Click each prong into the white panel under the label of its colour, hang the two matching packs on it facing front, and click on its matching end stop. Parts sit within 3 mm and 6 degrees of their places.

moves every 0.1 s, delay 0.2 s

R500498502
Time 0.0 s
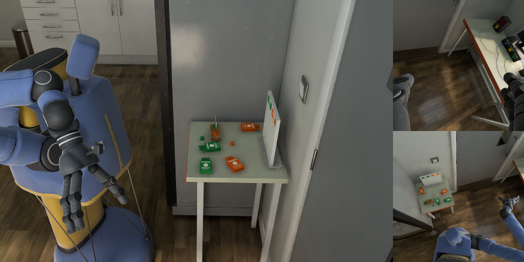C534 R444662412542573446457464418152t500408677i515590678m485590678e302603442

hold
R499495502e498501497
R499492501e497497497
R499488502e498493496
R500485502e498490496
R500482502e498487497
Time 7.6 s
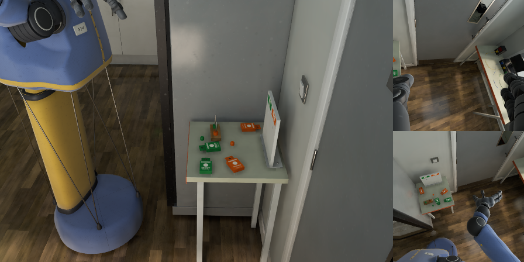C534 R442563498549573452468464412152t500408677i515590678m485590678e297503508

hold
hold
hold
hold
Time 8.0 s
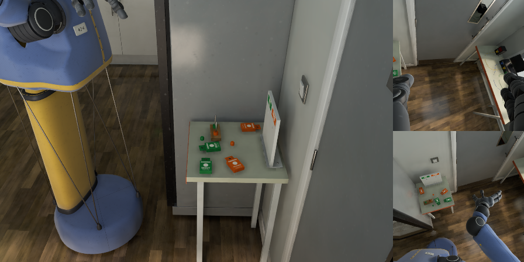C534 R443562499549573452469464412152t500408677i515590678m485590678e297502509

hold
hold
hold
hold
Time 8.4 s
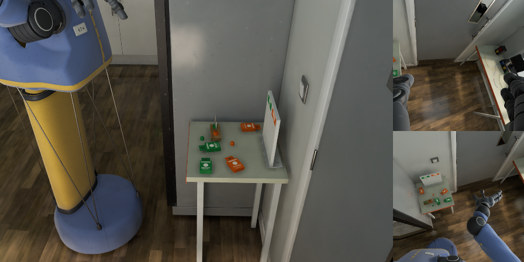C534 R443562498549573452469464412152t500408677i515590678m485590678e297503509

hold
hold
hold
hold
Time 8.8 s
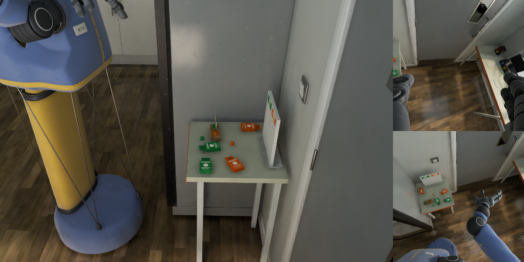C534 R443562499549573452469464412152t500408677i515590678m485590678e297503509

hold
R493508484507508494500t500501500i500499500m500499500
R488519466516516488500t500510500i500490500m500490500e477539471
R486531454521520484500t500512500i500488500m500488500e472549467
R487537454523522484500t500511499i500489499m500489499e476558461
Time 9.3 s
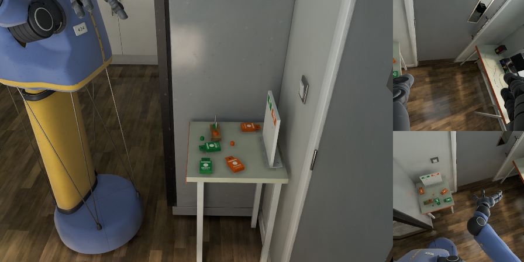C534 R442563496549573453464468413152t500408677i515590678m485590678e296505507

R492544461524523485500t500508499i500490499m500490499e482560461
R498549467524522486500t500507500i500489500m500489500e487562463
R504552475524521487500t500506500i500488500m500488500
R508555482524521488500t500506500i500488500m500488500
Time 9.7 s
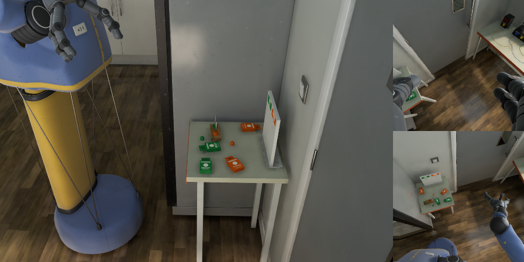C534 R437580476553576463435509425131t500422676i515575678m485575678e287528491

R514557488524520490500t500507500i500488500m500488500
R518556494523518492500t500508500i500488500m500488500
R522555502522516494500t500508500i500488500m500488500
R526554509522515495500t500509500i500488498m500488498
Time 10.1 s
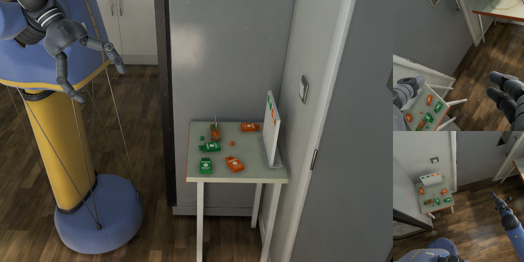C534 R441604467558578476422545457108t500430677i515561678m485561678e286555476

R529550515520513496500t500509500i500488493m500488493
R531548519519512496500t500510500i500488488m500488488
R532545524519511497500t500510500i500487485m500487485
R533541527518510498500t500510499i500489489m500489489
